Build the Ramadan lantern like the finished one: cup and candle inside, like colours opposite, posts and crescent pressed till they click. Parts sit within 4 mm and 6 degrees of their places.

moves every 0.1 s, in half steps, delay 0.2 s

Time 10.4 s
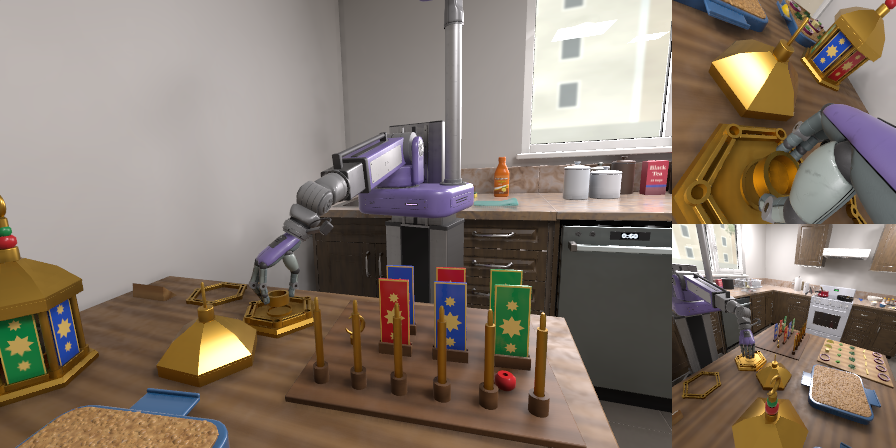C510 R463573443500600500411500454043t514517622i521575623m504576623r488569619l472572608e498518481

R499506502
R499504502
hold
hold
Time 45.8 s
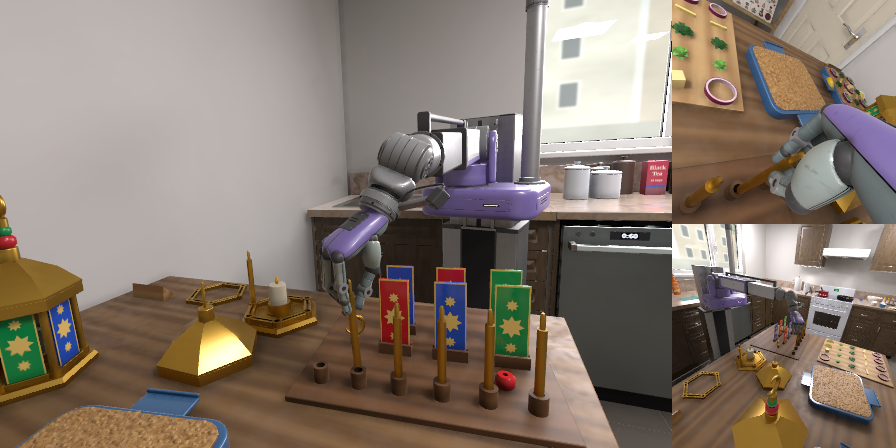C510 R502549378499600500412499452003t515540621i521563622m504553622r488553620l472555607e537500417

R452448600t501506498
R451452603t501507497i500494499
R449458607500502500500t501508497i500493499m500498500
R450460605t501508497
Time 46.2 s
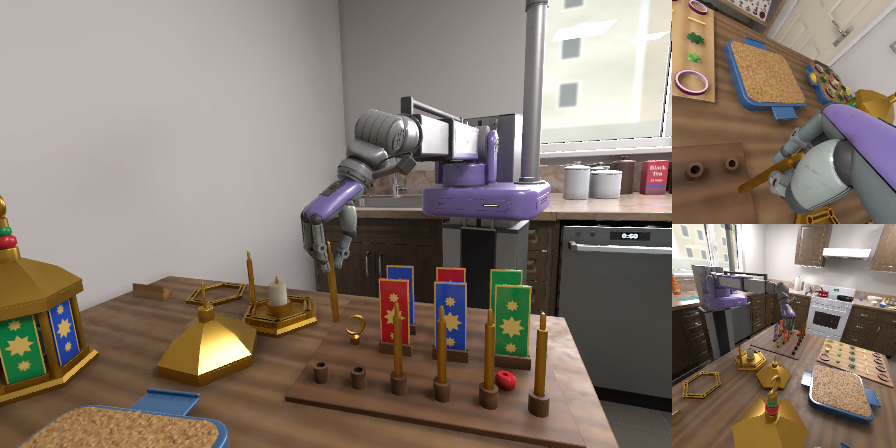C510 R494539395500600500412500452002t515540621i521562623m504553622r488553620l472555607e531491431

R449462607t501508497i500492498m500498499
R449462607t502510497r500499500l501499500
R449464607
R448466606i499492498
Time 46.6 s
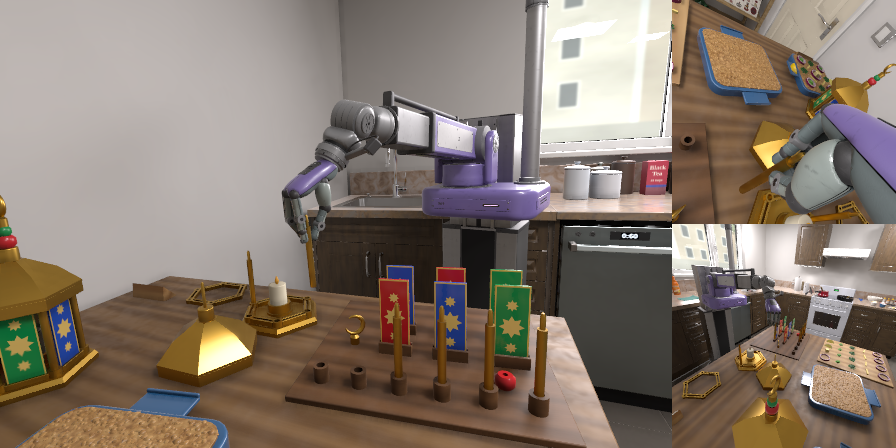C510 R484531416500600500412500452001t515541621i522562623m504551622r488553620l472555607e523484450

R448468605
R449470607
R450470605500502500500
R449474607
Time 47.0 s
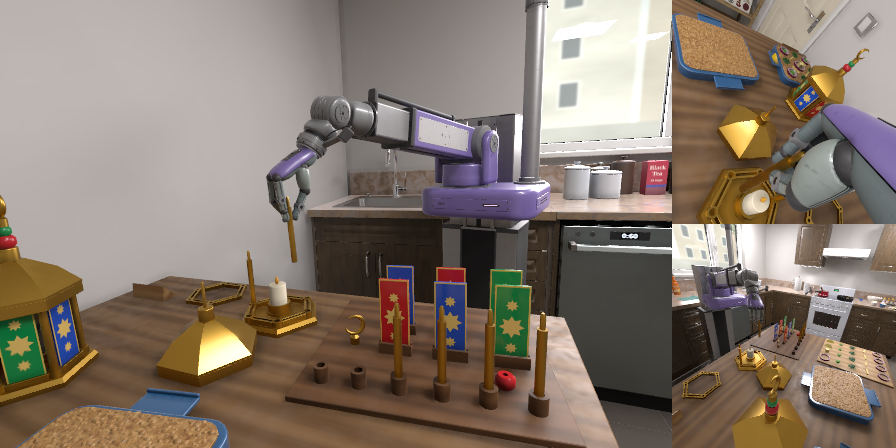C510 R474525436500600500412500452000t515542621i521563623m504551621r488552620l473554607e516479468

R452480601
R460488583
R471496562
R485500535
